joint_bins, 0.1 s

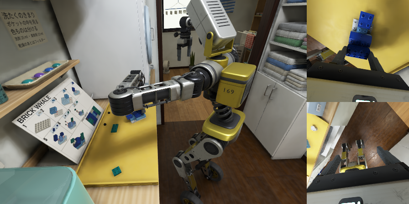R joints 132 43 -94 117 -52 98 -105, 311 -142 290, 0 0 -100, 0 -100 0, 110. L joints 94 69 -98 125 -91 86 -52, 351 266 73, 0 0 -100, 95 -31 0, 62. Torso joints 391. Base. Camera -214 734 571, 59 -61 -53, -74 -67 -6

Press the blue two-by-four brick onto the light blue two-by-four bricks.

128 128 128 128 128 128 128 255 126 128 127 128 125 126 128 122 128 128 128 128
